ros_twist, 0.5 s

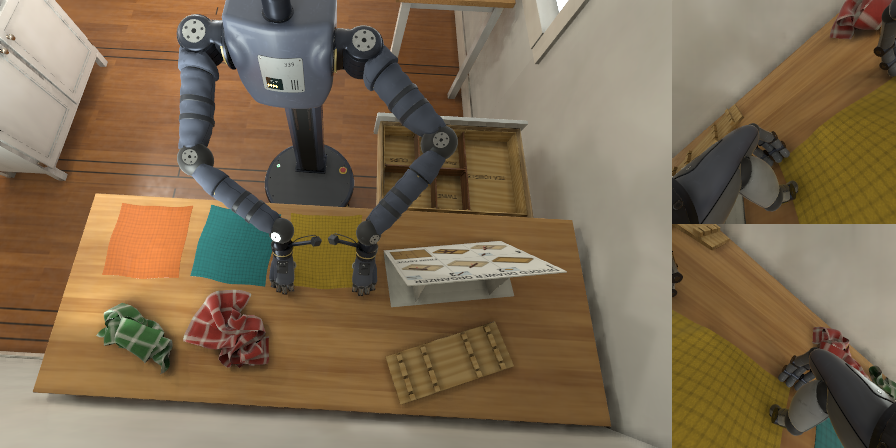R 658 49 160, 3 0 -100, 100 2 3, 35, tips 15 22 124, 21 72 125, 4 72 125, -12 73 122, -28 75 109. L 644 269 160, 2 0 -100, -100 -2 -2, 35, tips 14 -22 124, 21 -73 125, 4 -73 125, -13 -73 121, -28 -75 109. Base. Camera 788 196 1202, -30 -1 -95, -7 100 1

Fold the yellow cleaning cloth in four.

right_twist: {linear: {x: 0.000, y: 0.000, z: -0.008}, angular: {x: 0.00, y: -0.01, z: 0.00}}
right_gripper: {position: 0.038}
right_thumb: {thumb_x: 0.001, thumb_y: -0.003, thumb_z: 0.001}
right_index: {index_x: 0.000, index_y: 0.000, index_z: 0.000}
right_middle: {middle_x: 0.000, middle_y: 0.000, middle_z: 0.000}
right_ring: {ring_x: 0.000, ring_y: 0.000, ring_z: 0.000}
right_little: {little_x: 0.000, little_y: 0.000, little_z: 0.000}
left_twist: {linear: {x: -0.001, y: 0.001, z: -0.009}, angular: {x: 0.01, y: -0.02, z: 0.00}}
left_gripper: {position: 0.038}
left_thumb: {thumb_x: 0.006, thumb_y: 0.003, thumb_z: 0.002}
left_index: {index_x: 0.000, index_y: 0.000, index_z: 0.000}
left_middle: {middle_x: 0.000, middle_y: 0.000, middle_z: 0.000}
left_ring: {ring_x: 0.000, ring_y: 0.000, ring_z: 0.000}
left_little: {little_x: 0.000, little_y: 0.000, little_z: 0.000}
cmd_vel: {linear: {x: 0.000, y: 0.000}, angular: {z: 0.000}}
